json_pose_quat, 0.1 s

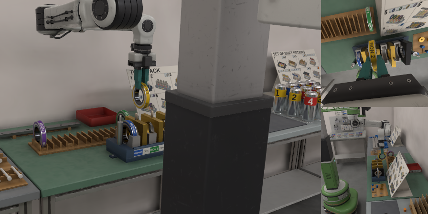R 623 -283 239, 0 0 -100, -1 -100 0, 18. Base. Camera -713 606 584, 78 -57 -26, -58 -81 5
{"arm": {"position": [0.623, -0.283, 0.239], "rotation": [0.002, -1.000, 0.007, -0.002], "gripper": 0.018}, "base": [0.000, 0.000, 0.000]}

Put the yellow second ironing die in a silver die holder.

{"arm": {"position": [0.586, -0.312, 0.257], "rotation": [-0.002, -1.000, 0.003, -0.003], "gripper": 0.000}}
